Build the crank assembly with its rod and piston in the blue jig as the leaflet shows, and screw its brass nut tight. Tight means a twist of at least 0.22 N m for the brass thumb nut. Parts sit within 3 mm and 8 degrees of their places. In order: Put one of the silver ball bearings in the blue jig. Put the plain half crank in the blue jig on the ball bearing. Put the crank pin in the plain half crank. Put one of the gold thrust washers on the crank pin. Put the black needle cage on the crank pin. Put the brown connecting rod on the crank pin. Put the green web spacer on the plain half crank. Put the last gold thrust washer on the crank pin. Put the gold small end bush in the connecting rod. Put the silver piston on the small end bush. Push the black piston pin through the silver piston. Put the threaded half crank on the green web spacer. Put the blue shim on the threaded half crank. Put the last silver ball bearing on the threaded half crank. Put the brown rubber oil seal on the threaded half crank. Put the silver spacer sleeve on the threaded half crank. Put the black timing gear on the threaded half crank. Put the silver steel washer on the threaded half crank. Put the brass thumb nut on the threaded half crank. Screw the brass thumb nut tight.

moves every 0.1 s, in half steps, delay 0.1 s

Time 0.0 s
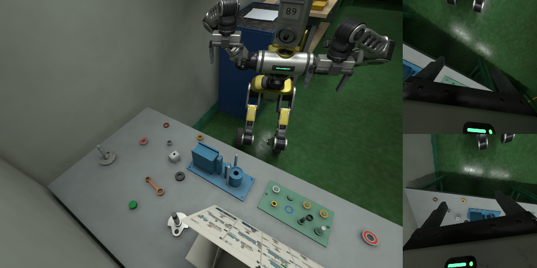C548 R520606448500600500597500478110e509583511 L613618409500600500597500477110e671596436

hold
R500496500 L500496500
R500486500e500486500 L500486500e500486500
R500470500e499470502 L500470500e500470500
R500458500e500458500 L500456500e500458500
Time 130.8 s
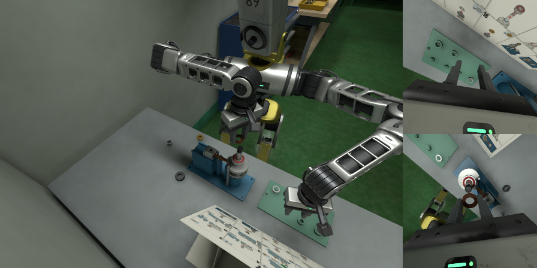C548 R524622350500600500410500457033e467571394 L566661302500600500403500523038e628592338

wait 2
R504504489
R509512480
R509522480
R507532488
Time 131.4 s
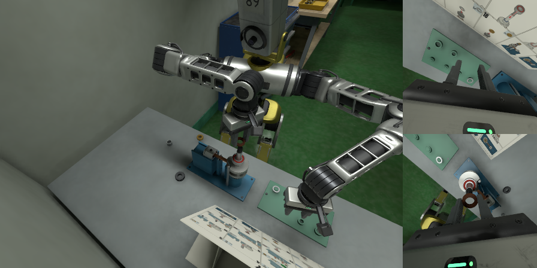C548 R525624348500600500410500457033e468572393 L566661302500600500403500523038e628592338

R503536495
R501538498
R498538499
R500540500
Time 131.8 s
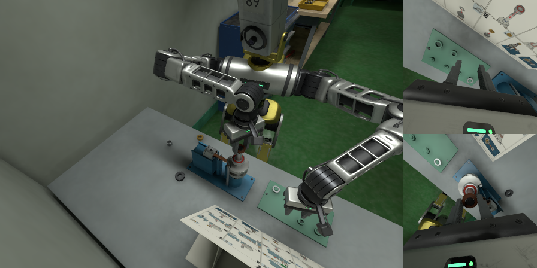C548 R526631346500600500410500457033e468575391 L566660302500600500403500523038e628592338

R500544500
R500548500
R500542500
R500528500
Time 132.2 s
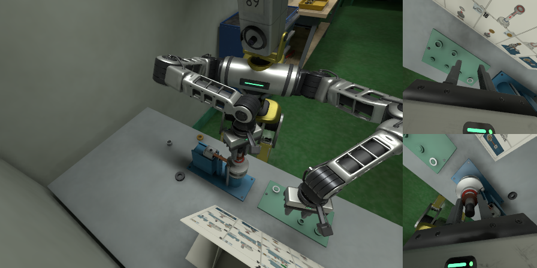C548 R526641346500600500410500457033e467579389 L566661302500600500403500523038e628592338

R500514500
R500504500
hold
hold
R500500500500500500514
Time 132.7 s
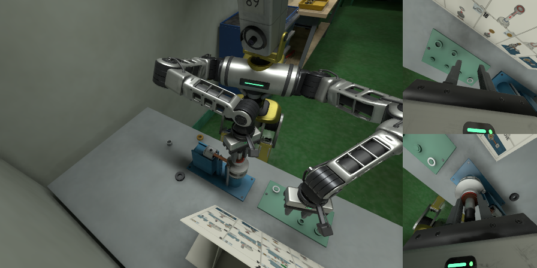C548 R526644346500600500410500457033e467580388 L566660302500600500403500523038e628592338

R500500500500500500511
hold
hold
R500492500
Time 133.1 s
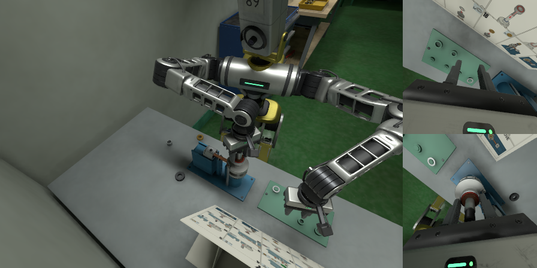C548 R526644346500600500410500457044e467580388 L566661302500600500403500523038e628592338

R500478500
R500454500e506476510
R500430500e510466515
R499422502
